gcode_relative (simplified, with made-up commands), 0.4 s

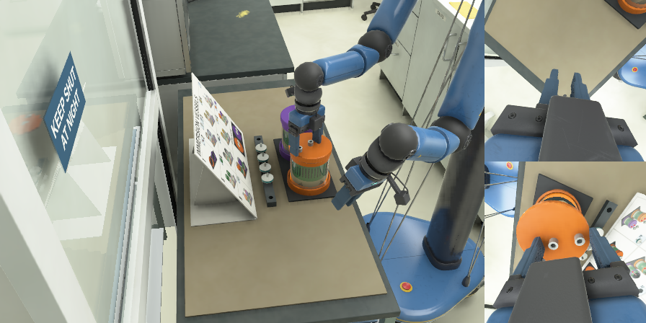R 518 149 170, 0 0 -100, 85 53 0, 78. L 488 436 219, 38 -20 -90, -84 -48 -24, 25. Base. Camera 765 1216 1026, -4 -77 -64, -99 10 -5

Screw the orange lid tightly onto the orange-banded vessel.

T1 G91 G1 X0.7 Y0.5 Z0.5 A0.0 B0.0 C0.0 S19.9
